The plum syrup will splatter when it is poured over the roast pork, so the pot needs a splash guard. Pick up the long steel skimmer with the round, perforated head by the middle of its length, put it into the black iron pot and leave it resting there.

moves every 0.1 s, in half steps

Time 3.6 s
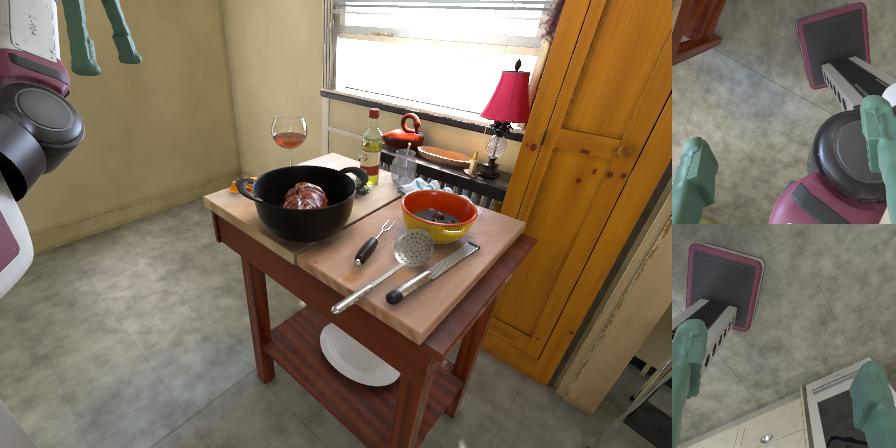C531 R451543243500600500504500400100e402486208 L423518380500600500504500400100e379486414

hold
R500504500 L500504500
R500518500e500518500 L500518500e500518500
R500534500e500536500 L500534500e498536499
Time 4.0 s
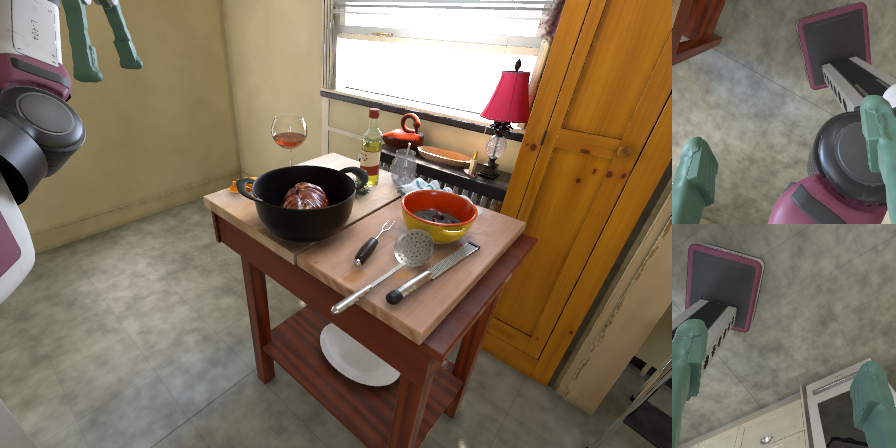C531 R451545243500600500504500400100e402487208 L423520380500600500504500400100e379488415

R500546500e500544500 L500546500e501546503
R500552500e504546497 L500552500e505548509
R500548500e502544496 L500548500e504546506
R500540500e500540500 L500540500e500540500
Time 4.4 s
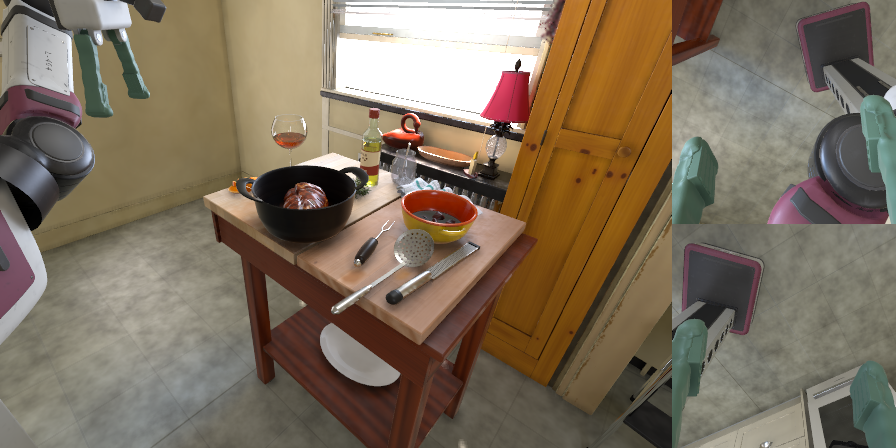C531 R451557243500600500504500400100e403497208 L423532380500600500504500400100e380498416

R500538500e499538502 L500538500e499538497
R500534500e499538502 L500534500e498536495
R500524500e496534505 L500524500e494530488
hold
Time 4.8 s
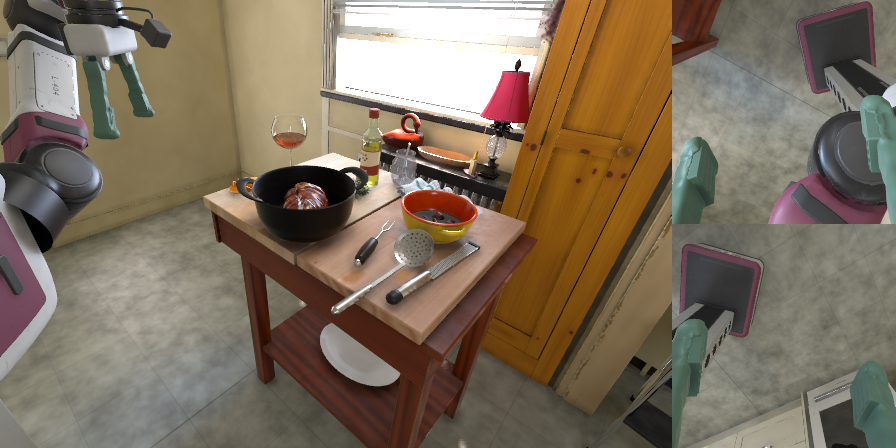C531 R451563243500600500504500400100e402505208 L423538380500600500504500400100e379506415

hold
hold
hold
hold
L511500510500500496460
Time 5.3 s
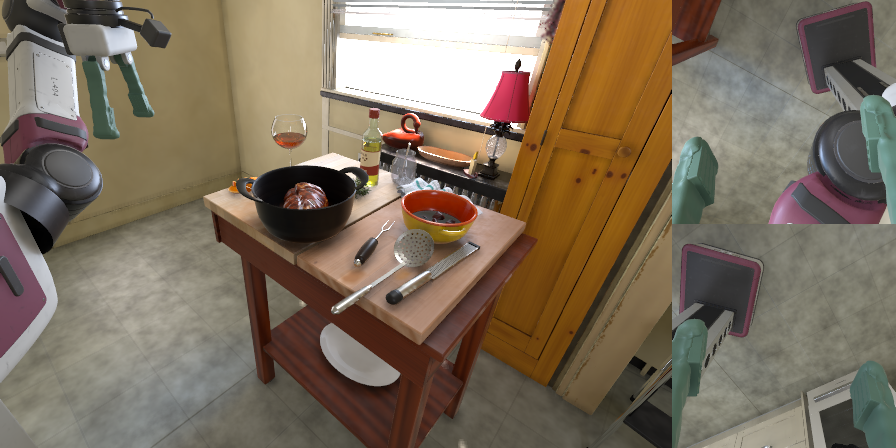C531 R451563243500600500504500400100e402506208 L423538380500600500504500400100e379506414

L525498523501498489460
L546498539500498480460
L562498551499496473500
L575498562498492471500
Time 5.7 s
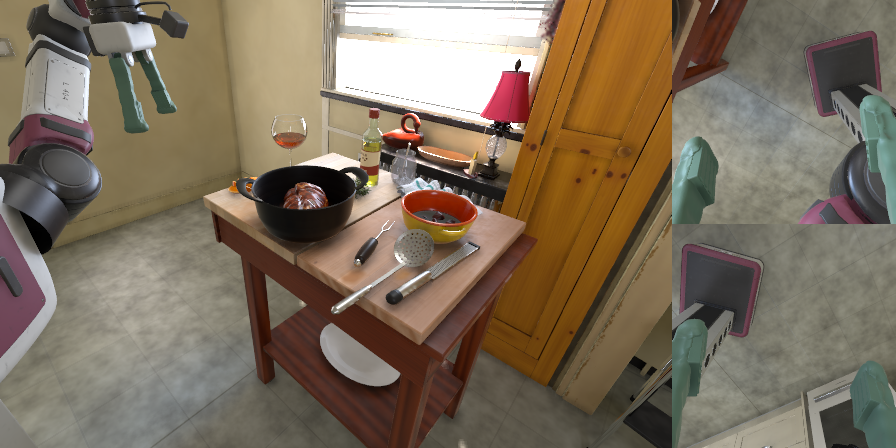C531 R451563243500600500504500400100e402506208 L432538388514599499506499400097e384512421

L584496566498490471460
L587498563498488471460
L588500562498486472460
L589504560497482474460
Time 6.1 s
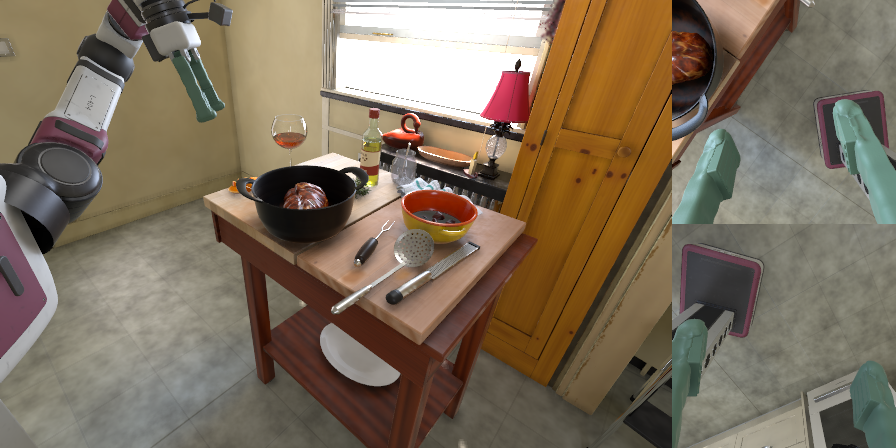C531 R451563243500600500504500400100e402506208 L451537402534594498514493401063e394523430

L590508558493480477500e555550524
L591512556492480479500e563554521
L592518552492480483500e568556515
L592524548493478488500e570554506
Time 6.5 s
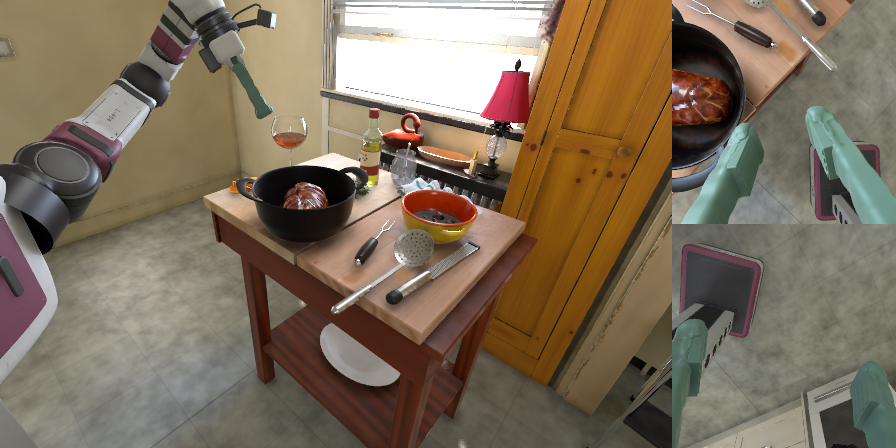C531 R451563243500600500504500400100e402506208 L468540413546589498525485404033e408535434

L592530544492478489500e568550501
L591538536493478492500
L587546530491478496500
L586554523492478498500
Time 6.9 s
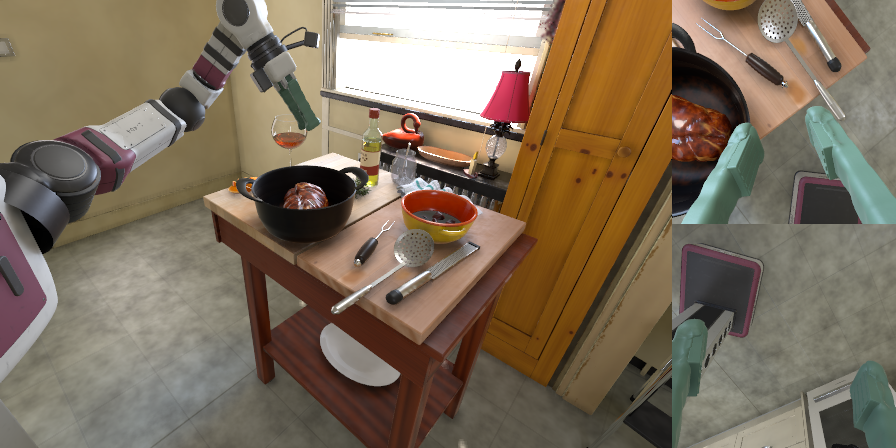C531 R451563243500600500504500400100e402506208 L488547422551586500538477411032e423545433

L585560518493478501500
L581564507495480506500
L576570498496480509500
L570576489498482510500
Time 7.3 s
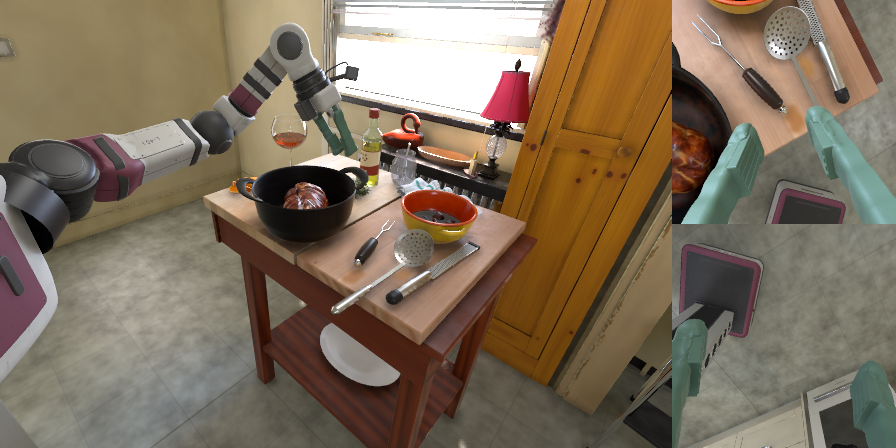C531 R451563243500600500504500400100e402506208 L508563424547588502554473420032e439555426

L564578482498484513500
L558580476500486513500
L552584469501488516500
L544586463503490517500
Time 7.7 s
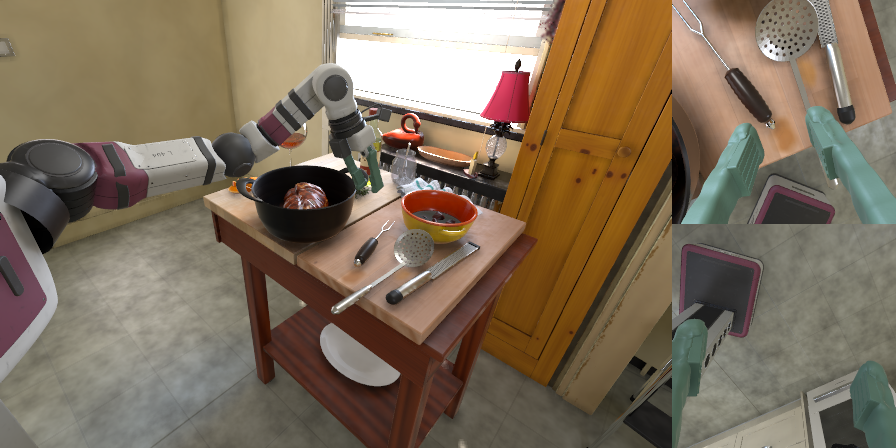C531 R451563243500600500504500400100e402506208 L521581419536593506565480427032e451563416

L538586458505492518500
L529582456508494517500
L521578459508496517500
L514572465507498514500
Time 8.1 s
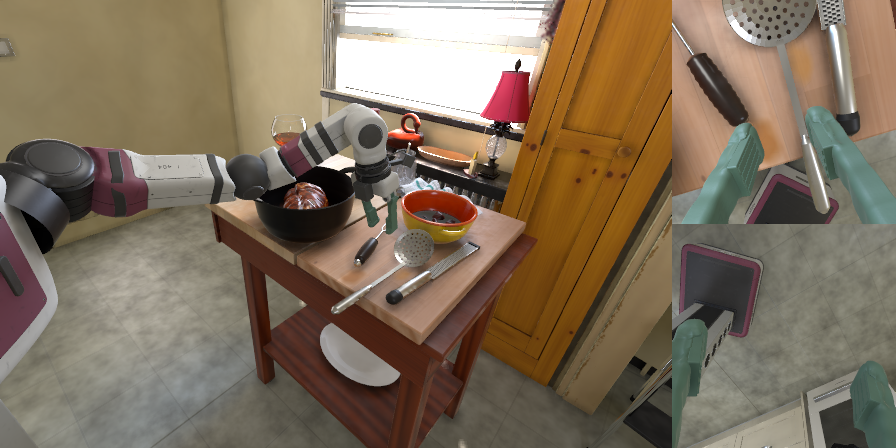C531 R451563243500600500504500400100e402506208 L527599410522597512570492429032e459569404

L509562471506500512500
L503552479503500508500
L500542487502500505500
L499532493
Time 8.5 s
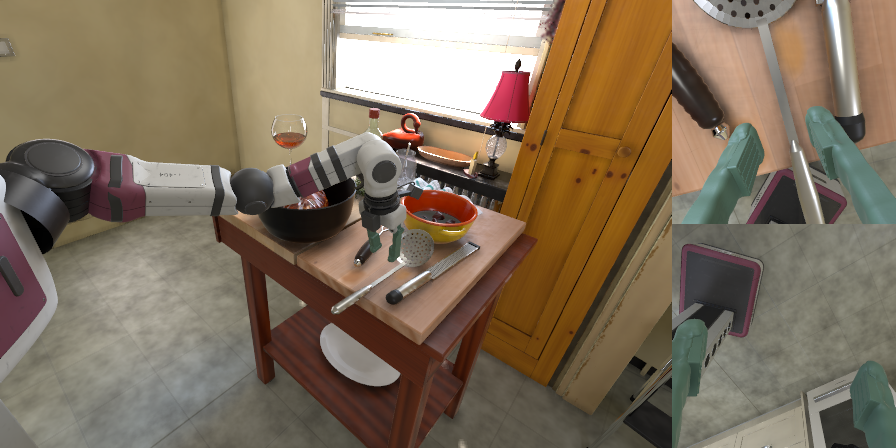C531 R451563243500600500504500400100e402506208 L529612405515598515571499429032e462573398

L499522497
L499510497500500500500
L500502500
hold
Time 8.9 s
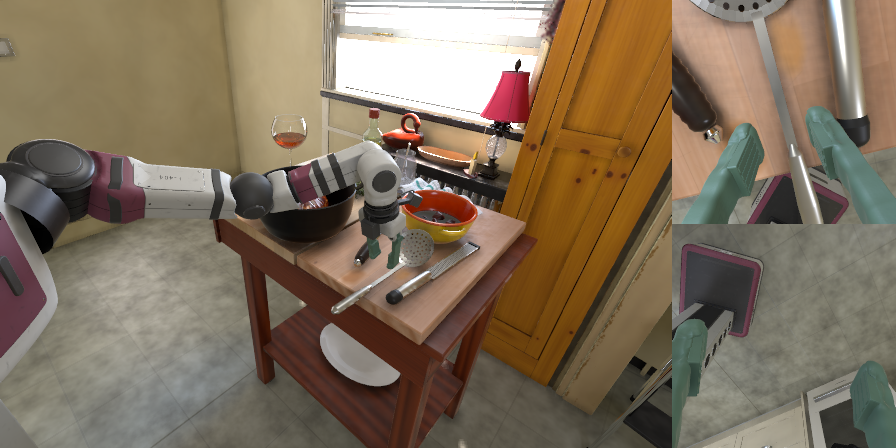C531 R451563243500600500504500400100e402506208 L529615405515598515571500429032e461574398

hold
L496514503
L494530504
L493544506
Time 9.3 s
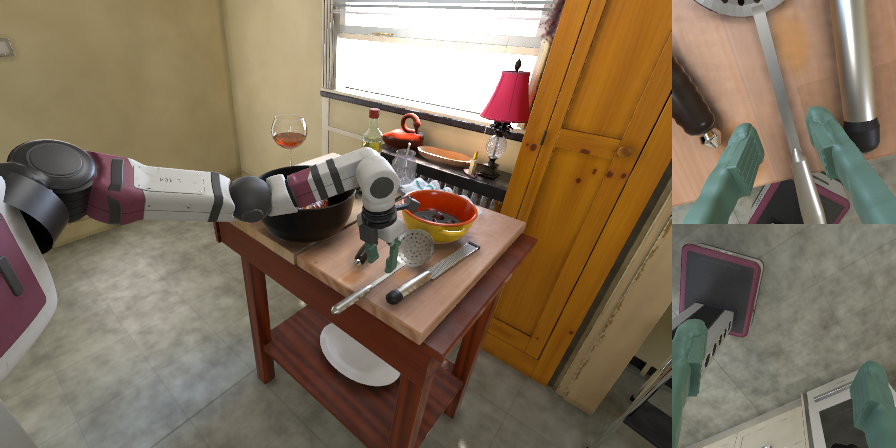C531 R451563243500600500504500400100e402506208 L528619405515598515571500429032e460576398

L493546506
L494542504499498502500
L497534501
L500526500500500500500
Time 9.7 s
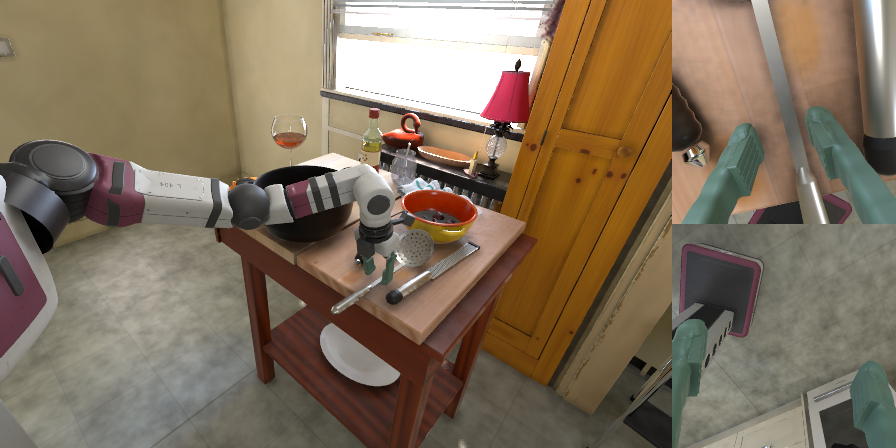C531 R451563243500600500504500400100e402506208 L527628406514598515571500430032e459580398

L500520500
L500516500
L500514500
L500514500
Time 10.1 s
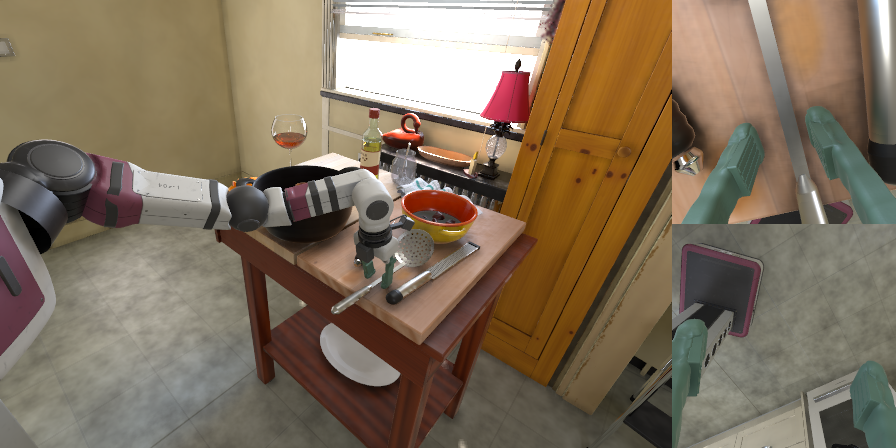C531 R450563243500600500504500400100e402506208 L527630406515598515571500430032e459581397

hold
hold
L500510500
L500506500499500502490
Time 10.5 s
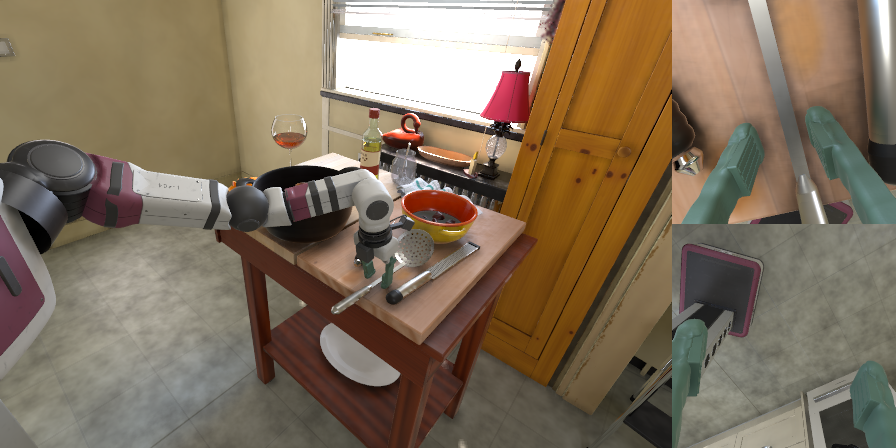C531 R451563243500600500504500400100e402506208 L527630406515598515571500430032e459581397

L500506500499500502490
L500506500500500500490
hold
L500504500500500500474
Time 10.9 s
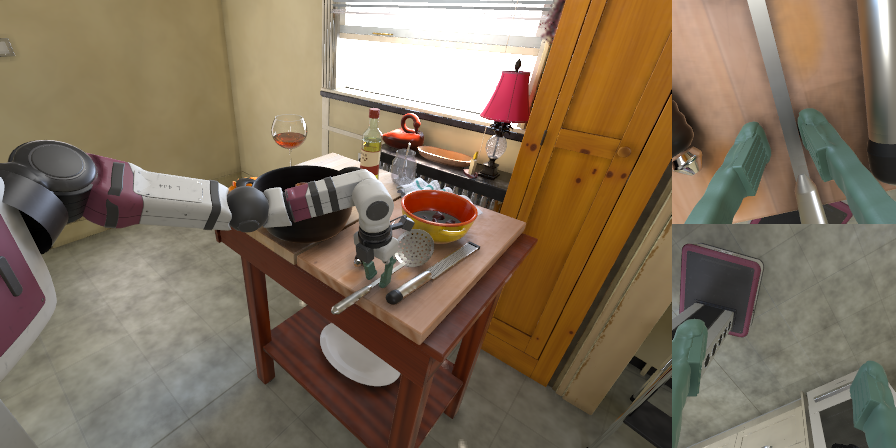C531 R451563243500600500504500400100e402506208 L527630406515598515571500430021e459581397

L500504500
hold
hold
hold
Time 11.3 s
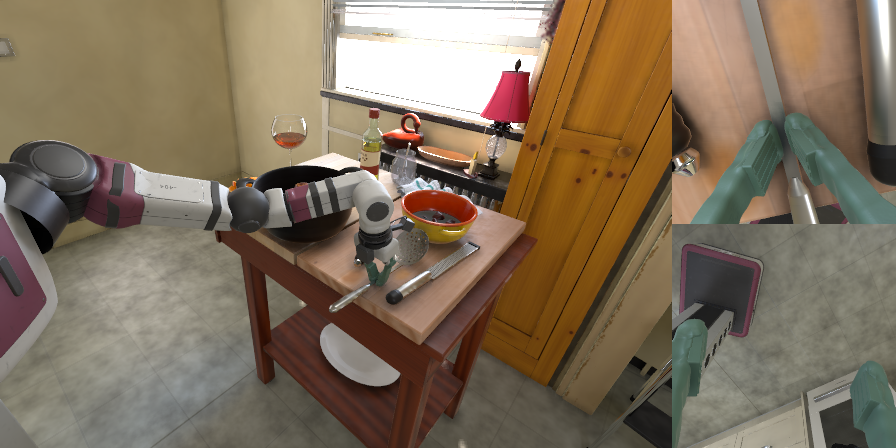C531 R451563243500600500504500400100e402506208 L527630406515598515571500430005e459581397

hold
hold
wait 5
L499500502
hold
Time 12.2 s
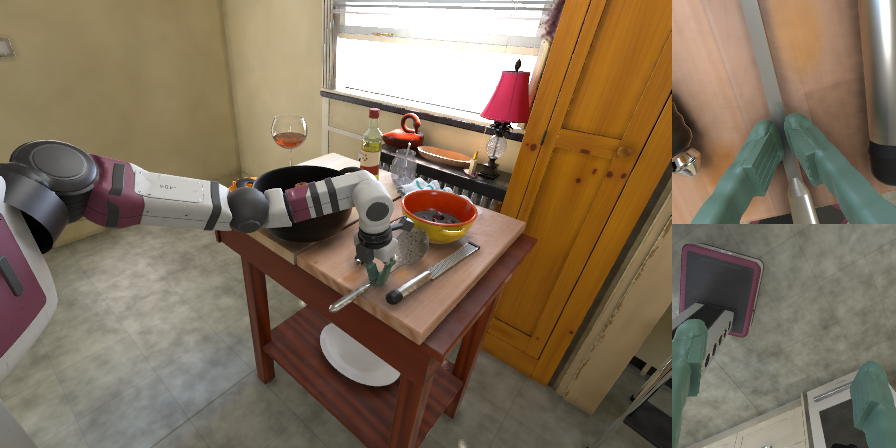C531 R451563243500600500504500400100e402506208 L527630406515598515571500430004e459581397

L499500502
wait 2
L500492500
L500480500
L499466502498500499500
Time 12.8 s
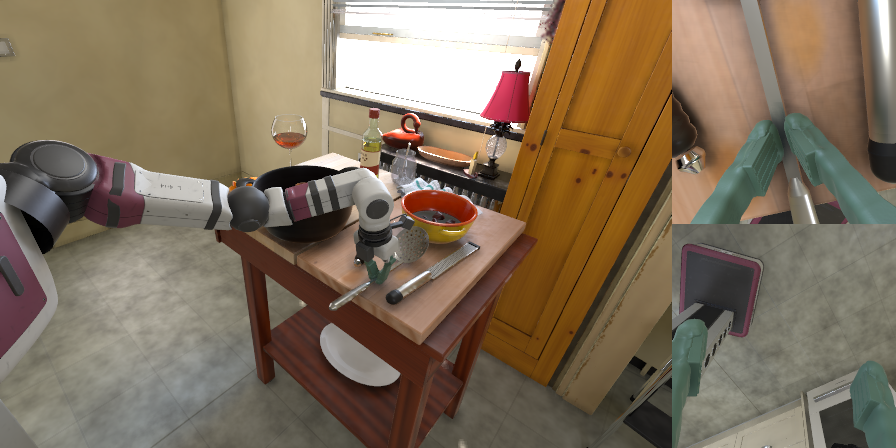C531 R451563243500600500504500400100e402506208 L527628406515598515571500430004e459581398

L497454501496500498500
L495442502494498499500
L493432506490496498500
L491422509486494493500
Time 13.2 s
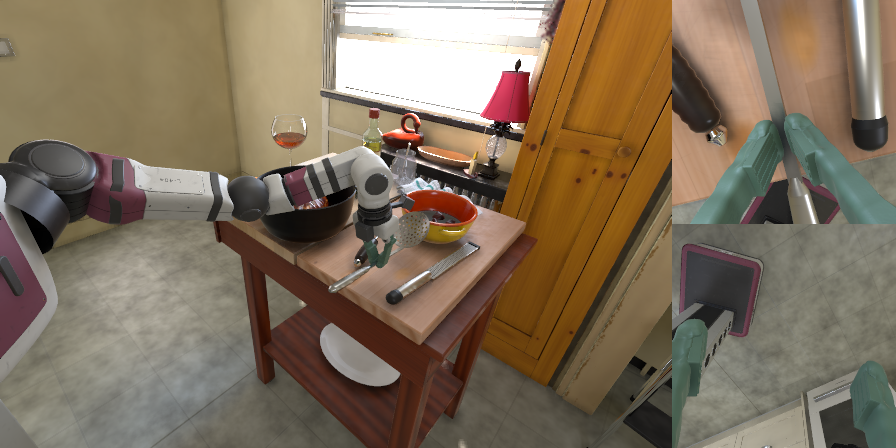C531 R451563243500600500504500400100e402506208 L526616407516598510572496431004e458576401

L487412514482492491500
L479408521477490492500
L472410527474490490500
L467414533470490488500
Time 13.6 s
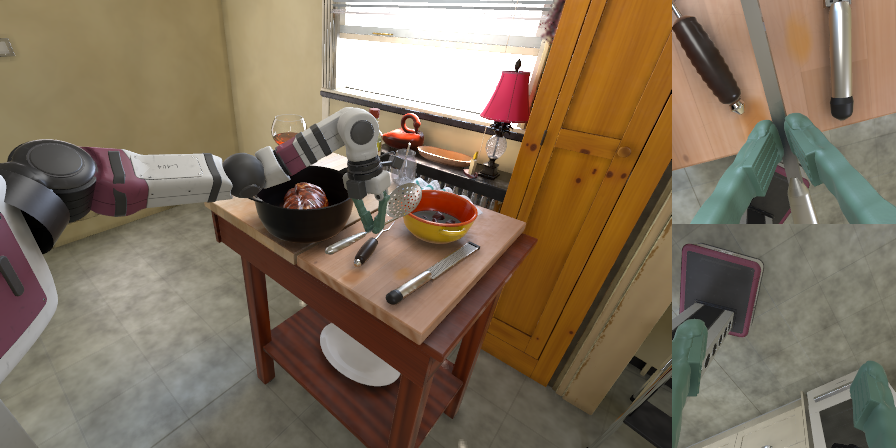C531 R451563243500600500504500400100e402506208 L522597411523597496576479438004e455568411

L465420537470488488500
L461430541471488486500
L458440542469488485500
L457448544468488487500
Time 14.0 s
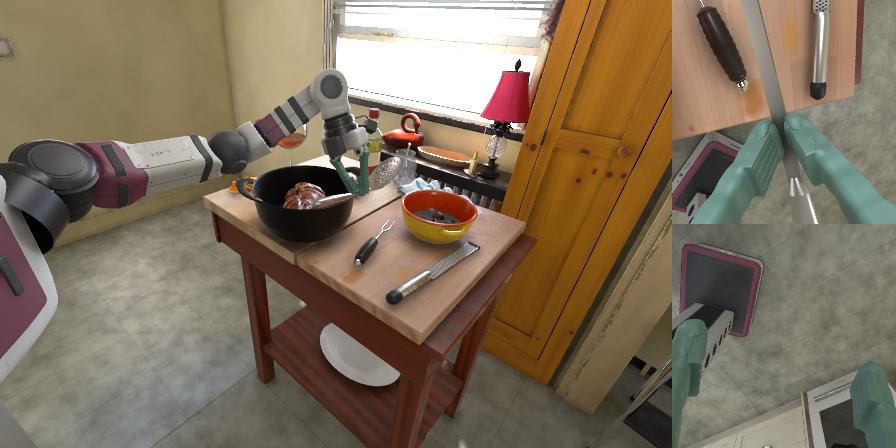C531 R451563243500600500504500400100e402506208 L513581420534591476578459453004e445561422

L456456546470488488500
L456466546470488488500
L457474544468488487500
L458480542471488486500
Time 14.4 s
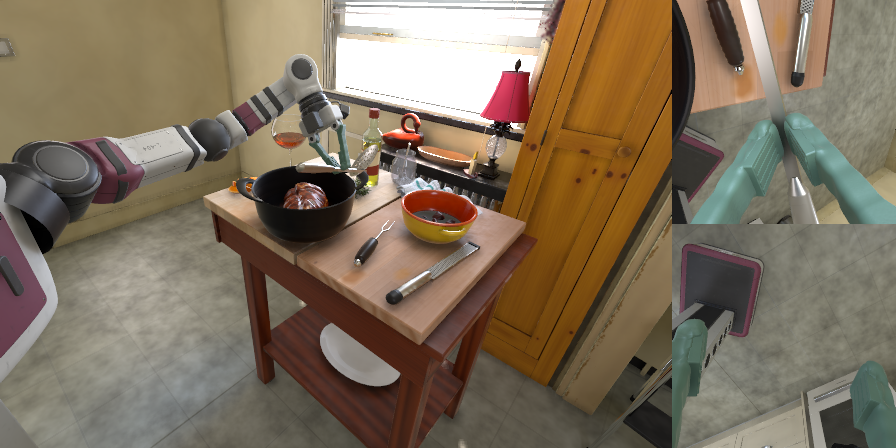C531 R451563243500600500504500400100e402506208 L505573429544581462577444469004e433558429

L461484541471488486500
L465492537472490489500
L470498530476492491500
L478500523482492491500
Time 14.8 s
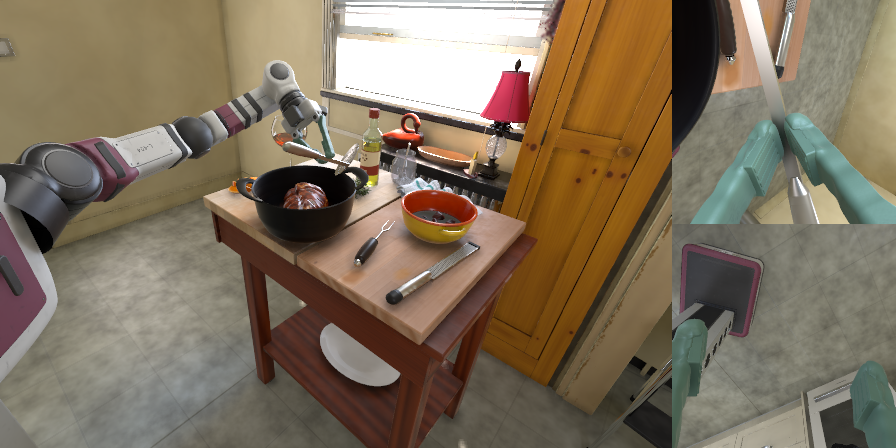C531 R451563243500600500504500400100e402506208 L496571439555566449572432491004e423559434

L483500516486494493500
L489500510489496495500
L494502508493496497500
hold
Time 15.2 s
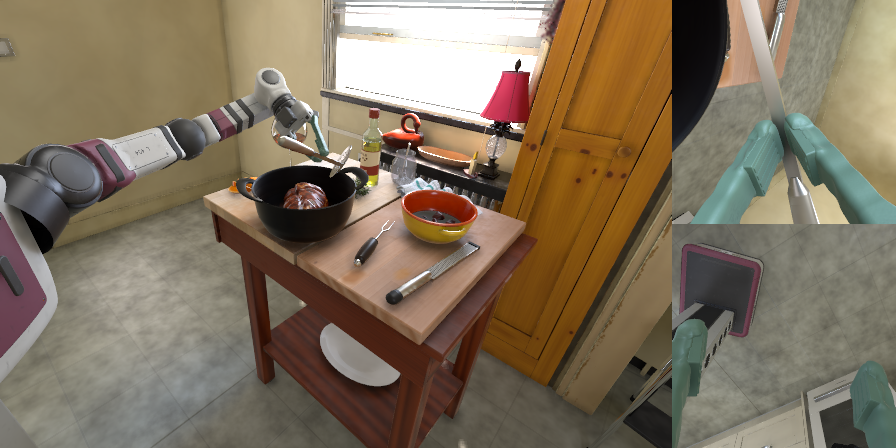C531 R451563243500600500504500400100e402506208 L493571442560558446570428500004e419560435

hold
hold
hold
hold
L497498496
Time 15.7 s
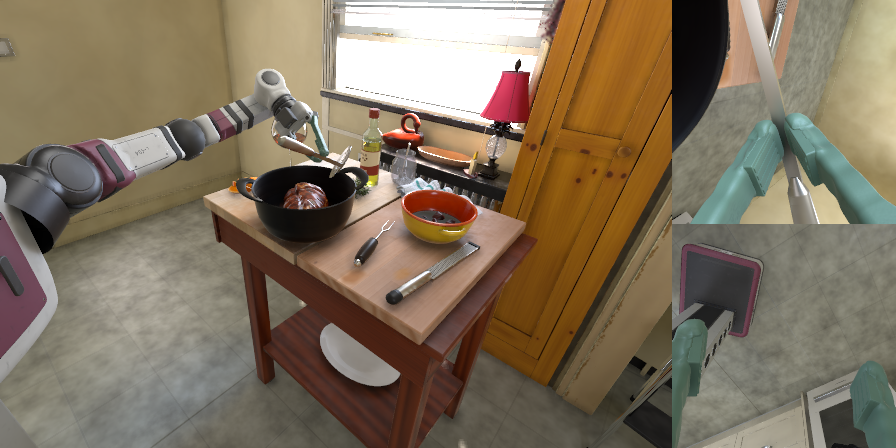C531 R451563243500600500504500400100e402506208 L493571442560558446570428500004e419560435

hold
hold
hold
L499506497499500497500
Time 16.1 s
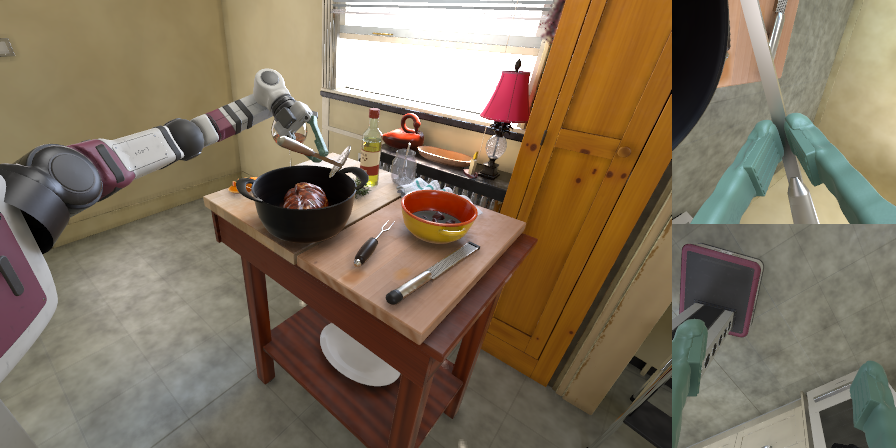C531 R451563243500600500504500400100e402506208 L493571442560558446570428500004e418560435

L497516496497500492500
L495530496498500486500
L494542495498500481500
L492552494496500480500
